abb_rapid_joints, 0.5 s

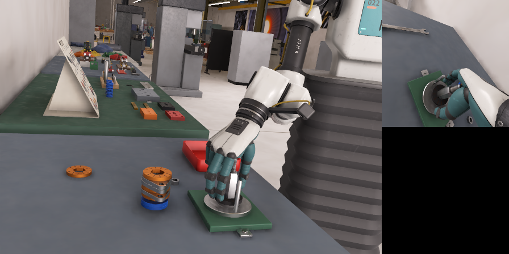R joints 13 5 93 -14 -74 30, 508 -316 50, 0 -1 -100, 86 -50 0, 68, tips 15 6 124, 24 88 126, 6 88 126, -10 40 66, -21 39 60. Torso joints 414. Base. Camera 1173 -292 333, -95 -17 -25, -20 97 11
MoveAbsJ [13.5,5.4,93.0,-13.5,-73.9,30.3], vmax, fine, tool0;
g_MoveTo 67.6;
Set_thumb [14.8,5.5,124.3];
Set_index [23.6,88.1,125.6];
Set_middle [6.1,88.2,125.6];
Set_ring [-9.6,40.4,65.6];
Set_little [-21.1,39.2,59.6];
Set_torso [413.9];
Set_base [0.0,0.0,0.0];

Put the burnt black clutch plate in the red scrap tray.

MoveAbsJ [13.0,5.3,91.0,-13.9,-71.5,31.0], vmax, fine, tool0;
g_MoveTo 61.3;
Set_thumb [14.8,11.5,124.3];
Set_index [23.6,84.1,125.6];
Set_middle [6.1,83.2,125.6];
Set_ring [-9.7,40.4,65.4];
Set_little [-20.8,39.3,59.6];
